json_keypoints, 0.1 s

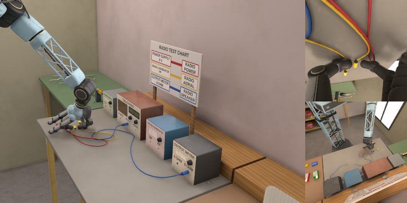R 772 87 9, 17 43 -89, -79 59 14, 21, tips 0 -23 157, 30 125 157, 0 22 160, -30 125 157. Camera -293 -934 680, 83 44 -34, 48 -88 3
{"arm": {"points": [751.7, 35.2, 115.1, 787.8, 75.2, 6.0, 755.4, 99.3, 11.8], "thumb": [0.0, -22.5, 156.5], "index": [30.3, 124.7, 157.1], "middle": [0.0, 21.6, 160.3], "ring": [-30.3, 124.7, 157.0]}}

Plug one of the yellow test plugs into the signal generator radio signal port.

{"arm": {"points": [751.6, 35.9, 112.4, 787.9, 75.8, 3.1, 754.0, 101.0, 9.3], "thumb": [0.0, -24.5, 158.5], "index": [30.3, 124.6, 157.2], "middle": [0.0, 22.4, 159.5], "ring": [-30.3, 125.0, 157.2]}}
